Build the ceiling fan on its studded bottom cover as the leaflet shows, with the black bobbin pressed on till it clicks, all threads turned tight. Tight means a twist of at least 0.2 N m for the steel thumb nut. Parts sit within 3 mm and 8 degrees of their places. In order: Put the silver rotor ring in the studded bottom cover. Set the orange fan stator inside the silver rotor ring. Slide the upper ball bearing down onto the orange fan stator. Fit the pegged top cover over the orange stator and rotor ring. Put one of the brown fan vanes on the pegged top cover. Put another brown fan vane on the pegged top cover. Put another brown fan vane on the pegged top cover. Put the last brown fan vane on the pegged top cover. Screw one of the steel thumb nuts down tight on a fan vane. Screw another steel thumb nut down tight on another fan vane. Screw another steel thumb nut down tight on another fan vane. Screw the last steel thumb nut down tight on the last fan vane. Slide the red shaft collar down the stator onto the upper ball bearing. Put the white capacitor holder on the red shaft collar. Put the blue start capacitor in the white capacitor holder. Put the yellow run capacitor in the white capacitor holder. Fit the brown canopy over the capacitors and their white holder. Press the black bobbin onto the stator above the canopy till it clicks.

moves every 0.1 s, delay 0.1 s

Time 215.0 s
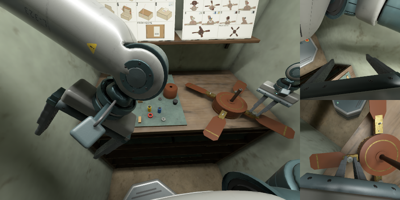C547 R645629339499600500457500590023e663553256 L449574277430570489429432517128e423489304

R499499499500572500500e500502502
R499499499500572500500
R499499499500573500500
R499499499500573500500
R499499499500573500500
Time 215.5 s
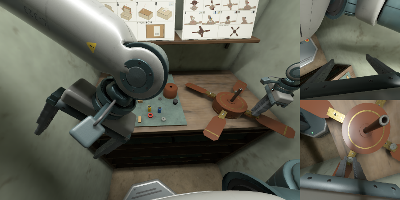C547 R644629339500600500551500586023e663553256 L449573277430570489429432517128e423489304

R499499499500572500500e500502503
R499499499500571500500
R499499498500565500500
R499499498500558500500
R499499498500549500500
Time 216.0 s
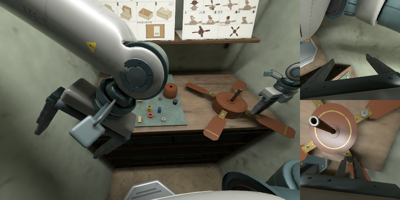C547 R645629339500600500600500507023e663553256 L449573277430570489429432517128e423489304

R499499498500544500500
R499499498500540500500
R499499499500539500500
R499499499500538500500e501505502
R499499499500539500500
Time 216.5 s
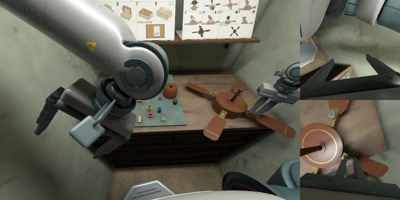C547 R645629339500600500585500448023e663552256 L449573277430570489429432517128e423489303

R499499499500539500500
R499499498500539500500
R499499498500538500500
R499499498500538500500
R499499498500538500500
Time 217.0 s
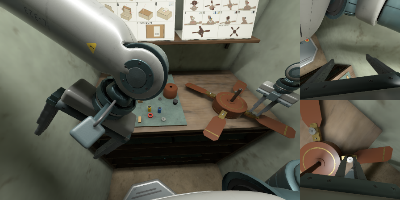C547 R645629339501600500547500412023e663554256 L449574277430570489429432517128e423489304

R498499499500537500500
R498499499500531500500
R499499499500494500500
hold
hold
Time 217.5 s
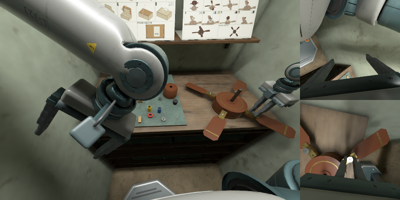C547 R644629339500600500508500400023e663553256 L449574277430570489429432517128e423489304

hold
hold
R500499499500511500500
R499499499500522500500
R499499499500530500500
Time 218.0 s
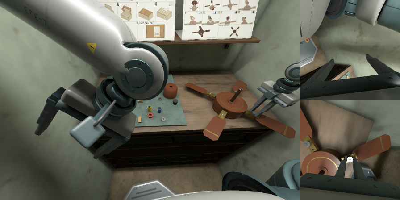C547 R645629339500600500522500402023e663553256 L449574277430570489429432517128e423489304

R499499499500529500500
R499498499500521500500
hold
hold
hold
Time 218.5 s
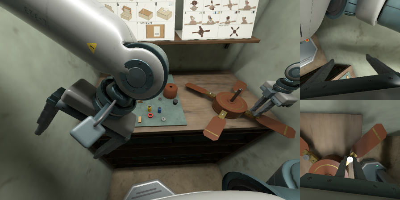C547 R645629339500600500491500400023e663553256 L449574277430570489429432517128e423489304

hold
R500499499500501500515
hold
hold
hold
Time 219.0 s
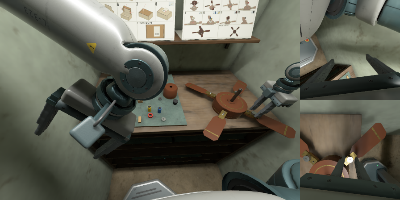C547 R645629339500600500490500401038e663553256 L449574277430570489429432517128e423489304

R499497498
R499488498
R497476498500499500500
R487462499501491500500
R474454498500481500500
R455457498500469500500
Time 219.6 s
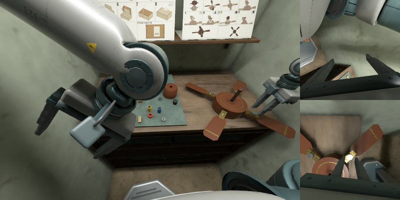C547 R643622339500600500493500400038e662553256 L449574277430570489429432517128e423489304

R439466497500460500500
R428479497500453500500
R423487497500451500500
R422494497500450500500
R421497496500450500500
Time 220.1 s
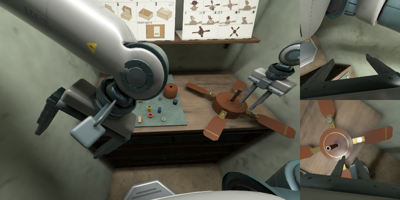C547 R619611338501600500548500412038e662554264 L449574277430570489429432517128e423489304

R420500496500450501500e485511554
R420502496499450501500e480510558 Le501500501
R420503496499450501500e475510562
R420504496499450501500e469510566
R420505496500450501500e465510566
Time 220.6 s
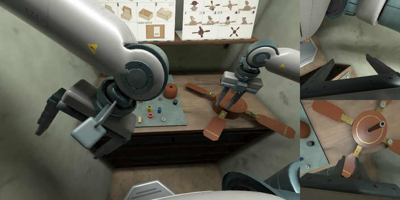C547 R588612338501600500593500462038e655558285 L449574276430570489429432517128e423489304

R421506496500450501500
R421507496500450501500
R421508496500450500500
R421510496500450500500
R421512496500450500500e435514562
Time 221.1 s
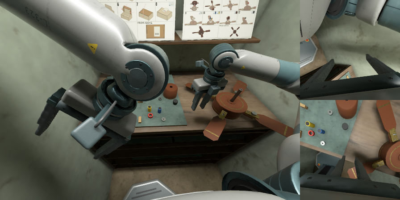C547 R557615337500600500595499530038e639563312 L450574276430570489429432517128e423489303

R422515496500450501500e433515555
R424519496500450501500e431515549
R430524497500453501500
R440529497500458501500
R457530497500469501500
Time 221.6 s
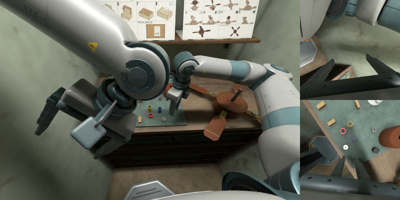C547 R528622336501600500556500583038e613568334 L450573276430570489429432517128e424489303

R473527498
R487519498500492501500
hold
hold
hold
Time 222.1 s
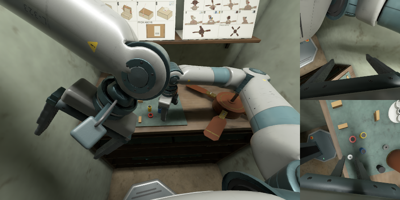C547 R519630336500600500537500593038e603575339 L450573276430570489429432517128e424489303

hold
R500508499
R500517499
R500525499
R500525499
R499517499
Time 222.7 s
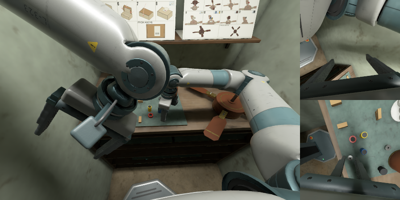C547 R519635336500600500537501593038e603578338 L450573276430570489429432517128e424489303

R499509499
hold
hold
hold
R500499499501500500462
hold
